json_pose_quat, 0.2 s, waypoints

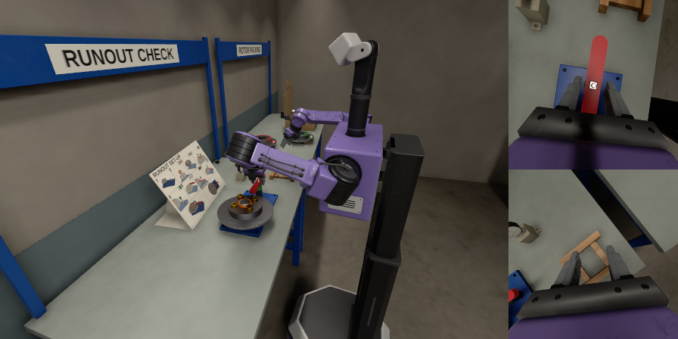R 448 -424 1036, 46 -19 -87, -37 -93 0, 49. L 473 -71 960, 5 -50 -87, -100 -9 0, 44. Base. Camera 6 915 1551, 40 -81 -43, -90 -42 -4
{"right": {"position": [0.448, -0.424, 1.036], "rotation": [0.050, 0.949, -0.181, 0.254], "gripper": 0.049}, "left": {"position": [0.473, -0.071, 0.960], "rotation": [0.176, 0.714, -0.650, 0.191], "gripper": 0.044}, "base": [0.000, 0.000, 0.000]}

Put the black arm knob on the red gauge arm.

{"right": {"position": [0.455, -0.445, 1.025], "rotation": [0.049, 0.951, -0.175, 0.250]}, "left": {"position": [0.472, -0.064, 0.979], "rotation": [0.174, 0.717, -0.647, 0.192]}}
